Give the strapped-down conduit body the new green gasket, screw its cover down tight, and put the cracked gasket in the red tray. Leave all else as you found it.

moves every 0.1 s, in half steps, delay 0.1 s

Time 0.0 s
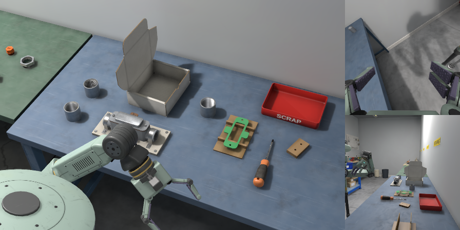C547 R494768414556571457422529445120e394787446

hold
E501509
E504528
E506547
E506551
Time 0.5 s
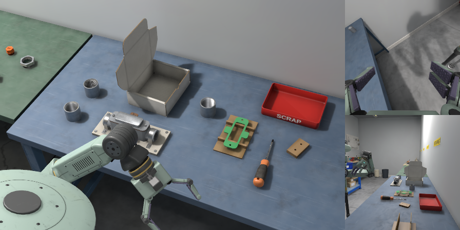C547 R494768414556571457422529445120e394787446

E504535
hold
hold
hold
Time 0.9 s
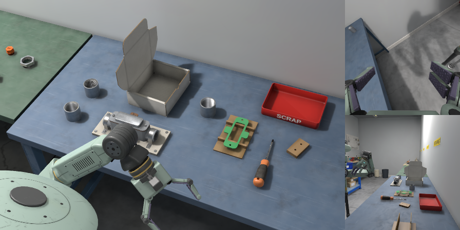C547 R494768415556571457422529445120e394787446

hold
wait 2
R514504512497486502460
R530510527494470502460
R546516541491456504460
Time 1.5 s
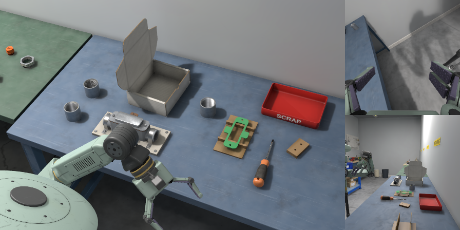C547 R497769417560571462428526436117e393786445

R556518551489446506460
R563520558488438504460
R564522559487434502460
R564522559486434501463
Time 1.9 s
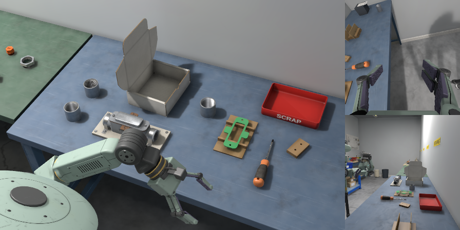C547 R509773428568571481457518412088e391780445

R562520559486436498500
R566520561486434495500
R564520559486434495500
R562520559488434494500
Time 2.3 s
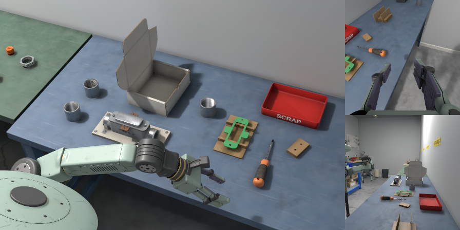C547 R523778441572569507503507400056e393767447

R562520559488434491500
R562520559490434490500e582452533
R562522559490434490500
R562520559492434489500
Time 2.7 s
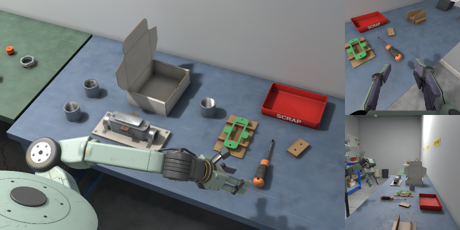C547 R538784455563567538555495417056e412752455

R562520559493434488500
R558520554495438486500
R553518548499444488500
R539512536498456491500
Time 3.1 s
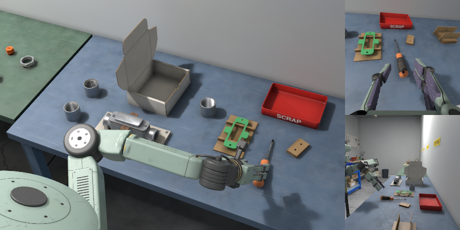C547 R549787466549565559583487446056e431749459

R528508524500468493500
R514504512
hold
R500500500500498500500
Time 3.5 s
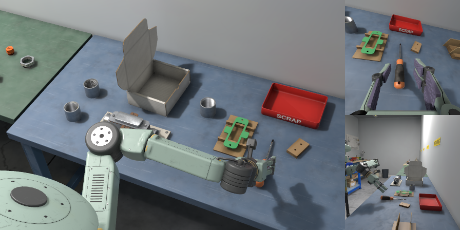C547 R554789471539563567591483463056e445749460

hold
hold
hold
R504518505500502500490
